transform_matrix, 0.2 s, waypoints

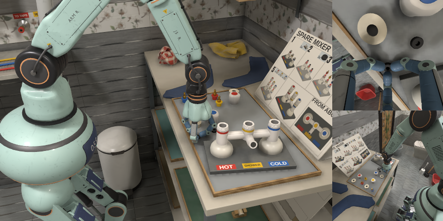R 426 -11 16, 0 0 -100, 68 -73 0, 13, tips 0 -14 132, 13 8 132, -13 7 132. Base. Camera 366 -806 645, -4 84 -54, 100 1 -6
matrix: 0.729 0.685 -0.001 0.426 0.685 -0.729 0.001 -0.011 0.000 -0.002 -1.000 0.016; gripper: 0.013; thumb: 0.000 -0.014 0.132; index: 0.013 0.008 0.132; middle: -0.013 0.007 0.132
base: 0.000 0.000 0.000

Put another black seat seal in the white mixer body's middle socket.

matrix: 0.729 0.685 -0.001 0.427 0.685 -0.729 0.001 -0.012 0.000 -0.001 -1.000 0.029; gripper: 0.000; thumb: 0.000 -0.011 0.131; index: 0.010 0.005 0.131; middle: -0.011 0.006 0.131
